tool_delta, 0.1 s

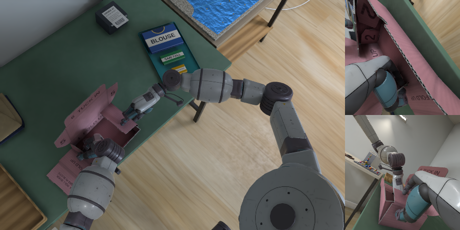R -22 1421 576, -50 78 -38, -63 -63 -45, 34, tips 20 21 153, 21 96 155, 8 54 93. L -227 1494 454, -79 60 -14, -19 -46 -87, 1, tips 23 -36 137, 29 -59 131, 9 -56 79. Base. Camera 1509, 11 91 39, 99 -11 0

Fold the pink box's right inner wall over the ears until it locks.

R495500504506490511499t500501500i500500500m500500500 L509494508497499502499t503483492i500500500m500500500 B500500500
